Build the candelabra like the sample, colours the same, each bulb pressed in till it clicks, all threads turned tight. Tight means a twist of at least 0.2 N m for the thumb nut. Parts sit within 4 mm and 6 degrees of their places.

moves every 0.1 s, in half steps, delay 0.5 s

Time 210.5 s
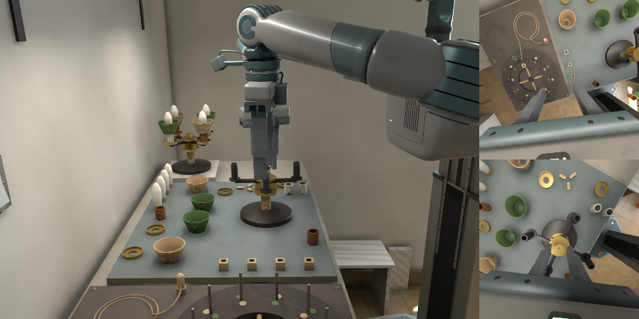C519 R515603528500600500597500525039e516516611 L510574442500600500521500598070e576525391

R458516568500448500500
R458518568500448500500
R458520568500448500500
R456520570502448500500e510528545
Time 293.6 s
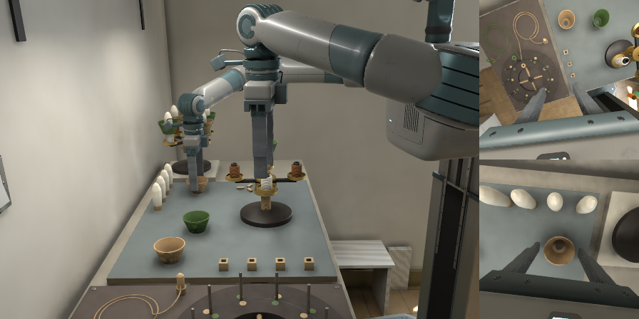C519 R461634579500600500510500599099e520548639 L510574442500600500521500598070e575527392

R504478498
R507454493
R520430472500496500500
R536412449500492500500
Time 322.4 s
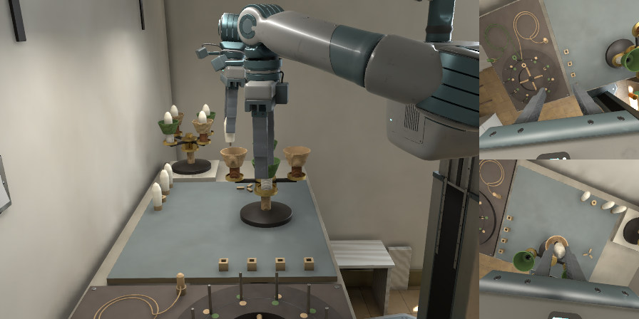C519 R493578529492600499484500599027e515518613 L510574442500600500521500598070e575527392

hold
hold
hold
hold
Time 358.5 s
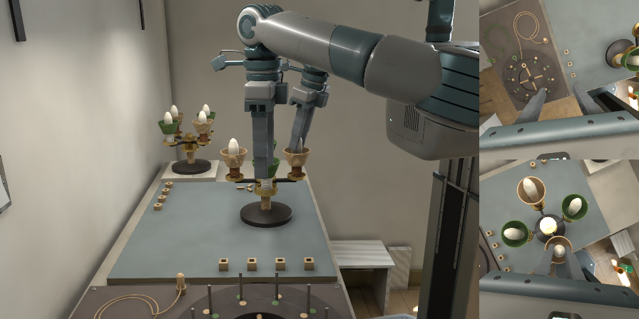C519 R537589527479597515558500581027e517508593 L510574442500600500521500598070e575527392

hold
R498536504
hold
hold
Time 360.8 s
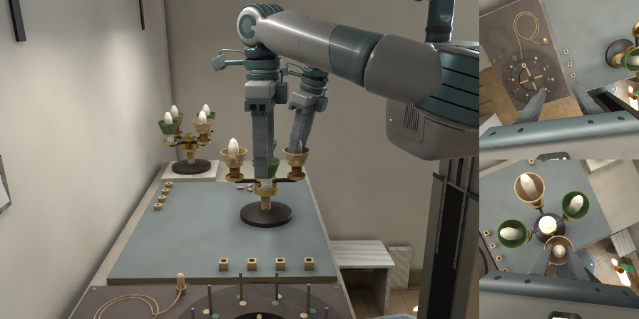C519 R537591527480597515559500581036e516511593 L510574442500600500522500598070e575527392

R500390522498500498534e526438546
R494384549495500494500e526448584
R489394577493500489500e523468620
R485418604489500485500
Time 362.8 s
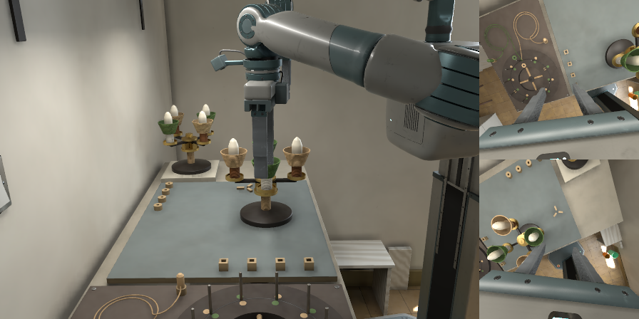C519 R529564570500600500558500581070e533513653 L510574442500600500521500598070e575528392

R502498498
hold
hold
hold
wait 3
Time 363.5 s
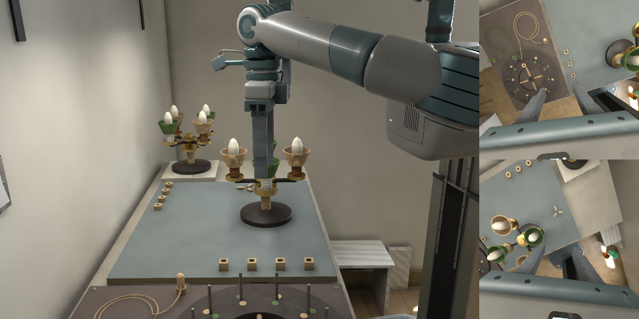C519 R529564570500600500558500581070e533513653 L510574442500600500521500598070e575528392

hold
hold
hold
hold
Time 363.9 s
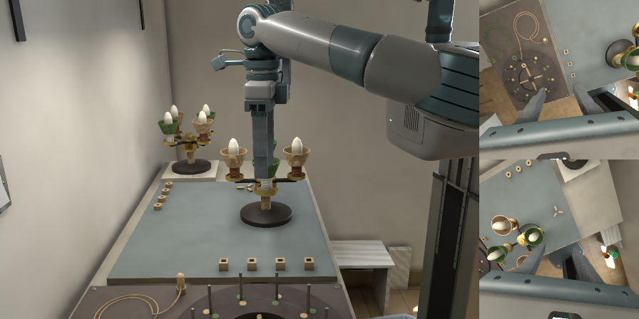C519 R529564570500600500558500581070e533513653 L510574442500600500521500598070e575528392

hold
hold
hold
hold
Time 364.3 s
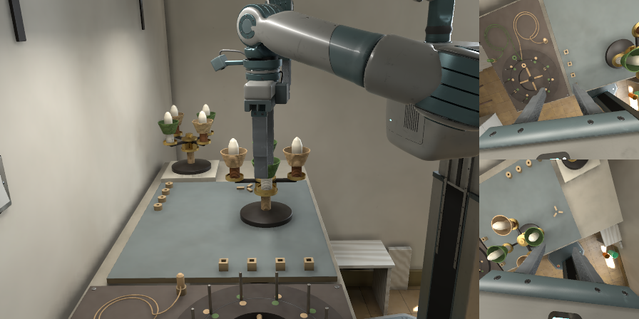C519 R529564570500600500558500581070e533513653 L510574442500600500521500598070e575528392

done
